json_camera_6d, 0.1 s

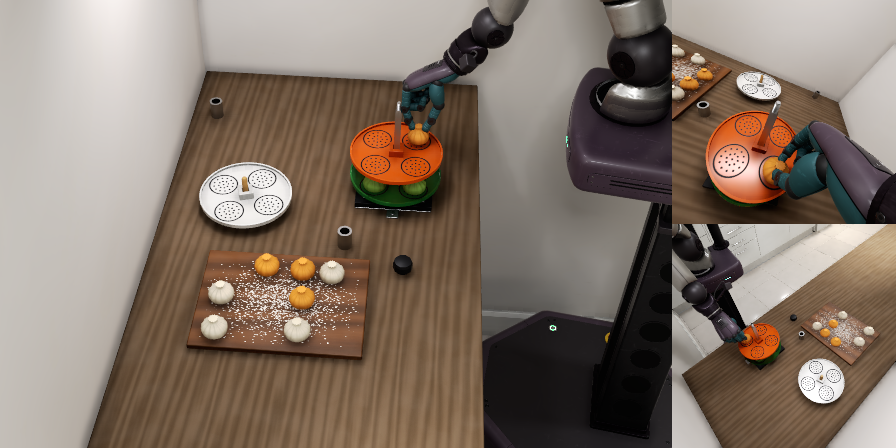R 161 -194 1872, -6 86 50, -97 -17 18, 3, tips 16 33 124, 16 59 125, 7 43 69, -10 41 60, -22 40 55. Base. Camera 1309, 0 -71 -71
{"arm": {"position": [0.161, -0.194, 1.872], "rotation": [-0.242, 0.477, -0.845, -0.969, -0.172, 0.180], "gripper": 0.003, "thumb": [0.016, 0.033, 0.124], "index": [0.016, 0.059, 0.125], "middle": [0.007, 0.043, 0.069], "ring": [-0.010, 0.041, 0.060], "little": [-0.022, 0.040, 0.055]}, "base": [0.000, 0.000, 0.000]}

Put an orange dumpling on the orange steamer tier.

{"arm": {"position": [0.159, -0.191, 1.874], "rotation": [-0.243, 0.479, -0.844, -0.968, -0.173, 0.181], "gripper": 0.000, "thumb": [0.016, 0.036, 0.123], "index": [0.016, 0.055, 0.124], "middle": [0.007, 0.043, 0.069], "ring": [-0.010, 0.041, 0.060], "little": [-0.021, 0.040, 0.055]}, "base": [0.000, 0.000, 0.000]}
